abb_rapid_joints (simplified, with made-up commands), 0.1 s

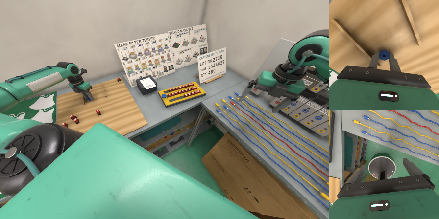R joints 98 37 -84 103 -82 99 -112, 560 -142 232, 0 0 -100, 0 -100 0, 110. L joints 103 106 -112 91 86 -81 1, 330 746 32, -1 -1 -100, 26 -97 1, 30. Torso joints 624. Base. Head 29 51. Camera 120 39 559, 55 31 -78, 49 -87 0
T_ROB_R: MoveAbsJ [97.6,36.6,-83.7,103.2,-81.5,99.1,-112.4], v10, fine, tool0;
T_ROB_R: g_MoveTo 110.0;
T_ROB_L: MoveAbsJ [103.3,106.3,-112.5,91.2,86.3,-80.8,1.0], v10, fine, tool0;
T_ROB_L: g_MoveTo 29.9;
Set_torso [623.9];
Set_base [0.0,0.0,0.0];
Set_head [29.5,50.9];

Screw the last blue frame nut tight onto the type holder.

T_ROB_L: MoveAbsJ [103.3,106.3,-112.0,91.2,86.3,-81.3,0.9], v20, fine, tool0;
T_ROB_L: g_MoveTo 0.4;
